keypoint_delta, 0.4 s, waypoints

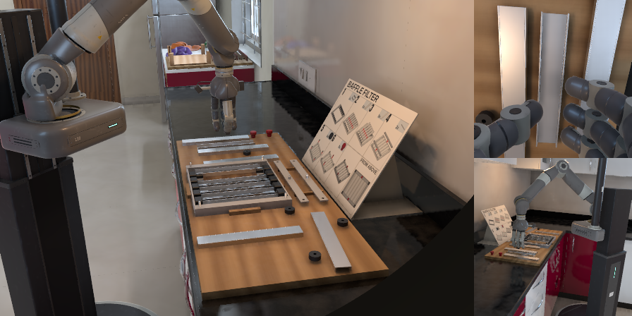R -51 492 1600, 0 100 0, -18 0 98, 21, tips 0 -23 176, 30 21 178, 0 21 178, -30 20 178. Base. Camera 586, -1 36 93, 100 3 0

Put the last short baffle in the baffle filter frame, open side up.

R497542499501500495500500504t500500500i500501500m500500500r500500500 B500500500
